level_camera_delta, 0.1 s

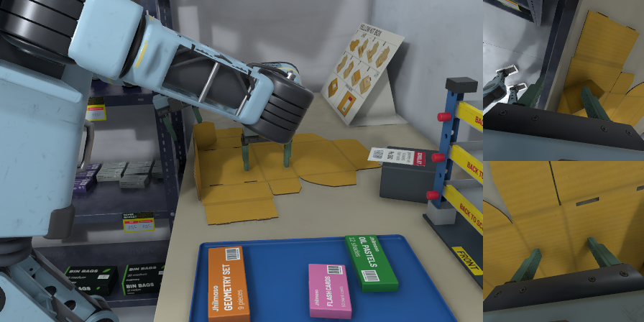R 43 438 989, -2 99 13, -99 0 -13, 90. L -170 401 1154, 25 97 5, 96 -26 13, 71. Base. Camera 454, -2 40 92, 100 5 0

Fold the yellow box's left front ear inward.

R499506499500500500500 L511497483501500491501 B500500500
